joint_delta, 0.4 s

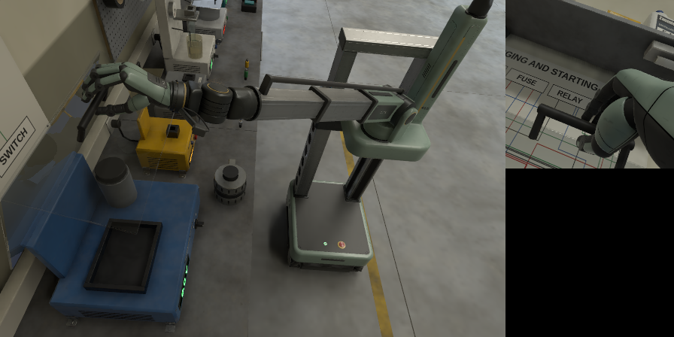R joints 54 111 235 230 -84 -19 83, 604 -865 1530, 32 -89 -32, 0 -34 94, 18, tips 15 30 124, 21 63 126, 4 63 126, -12 65 121. Torso joints 667. Camera 1063 -581 1922, -64 4 -77, -4 100 8

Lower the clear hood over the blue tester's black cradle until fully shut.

R502497501501492502508486t500506500i499490500m500491500r500494500
